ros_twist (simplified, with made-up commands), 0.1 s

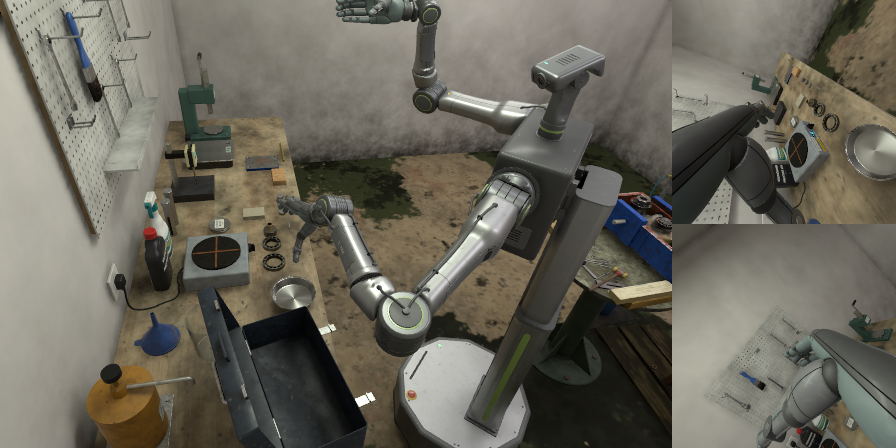R 705 -6 827, 20 98 -5, 98 -20 2, 114, tips 18 -13 147, 25 124 148, 5 125 149, -15 125 145, -33 123 122. L 573 503 316, 43 33 -84, -69 72 -7, 114, tips 18 44 125, 25 -154 125, 5 -155 126, -15 -155 122, -37 -149 99. Camera -31 1230 1125, 41 -66 -62, -83 -56 5

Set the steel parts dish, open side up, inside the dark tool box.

right_twist: {linear: {x: -0.001, y: -0.005, z: 0.001}, angular: {x: 0.00, y: 0.00, z: 0.00}}
right_gripper: {position: 0.114}
right_thumb: {thumb_x: 0.000, thumb_y: 0.000, thumb_z: 0.000}
right_index: {index_x: 0.000, index_y: 0.000, index_z: 0.000}
right_middle: {middle_x: 0.000, middle_y: 0.000, middle_z: 0.000}
right_ring: {ring_x: 0.000, ring_y: 0.000, ring_z: 0.000}
right_little: {little_x: 0.000, little_y: 0.000, little_z: 0.000}
left_twist: {linear: {x: 0.023, y: -0.027, z: -0.247}, angular: {x: -0.57, y: 0.16, z: 0.25}}
left_gripper: {position: 0.114}
left_thumb: {thumb_x: 0.000, thumb_y: 0.000, thumb_z: 0.000}
left_index: {index_x: 0.000, index_y: 0.000, index_z: 0.000}
left_middle: {middle_x: 0.000, middle_y: 0.000, middle_z: 0.000}
left_ring: {ring_x: 0.000, ring_y: 0.000, ring_z: 0.000}
left_little: {little_x: 0.000, little_y: 0.000, little_z: 0.000}
